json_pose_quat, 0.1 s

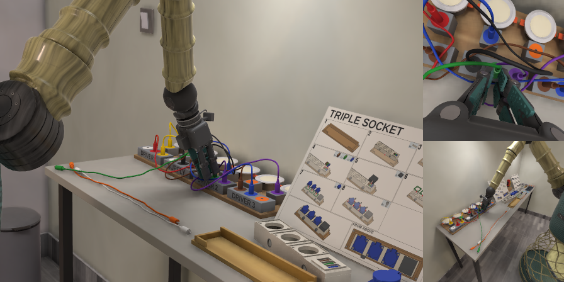R 770 -321 903, 34 -24 -91, -57 -82 0, 12. Camera -924 -935 1422, 91 33 -24, 35 -94 4
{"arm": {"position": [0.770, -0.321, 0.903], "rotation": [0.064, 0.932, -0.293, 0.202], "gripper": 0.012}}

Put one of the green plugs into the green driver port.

{"arm": {"position": [0.771, -0.321, 0.889], "rotation": [0.064, 0.933, -0.294, 0.198], "gripper": 0.000}}
